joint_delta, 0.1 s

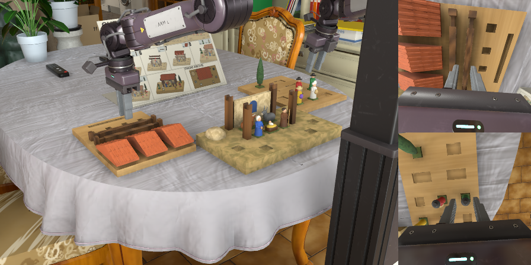R joints -9 -4 34 90 -25 -66 -10, 396 -386 864, 26 0 -97, -2 -100 0, 35. L joints 8 -1 9 70 11 -78 70, 472 284 843, -1 0 -100, 100 -1 -1, 23. Torso joints 945. Base. Camera -487 718 1252, 74 -52 -42, -58 -81 -2

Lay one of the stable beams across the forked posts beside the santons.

R500499501501499500500500 L518511511453464530526500 B500500500
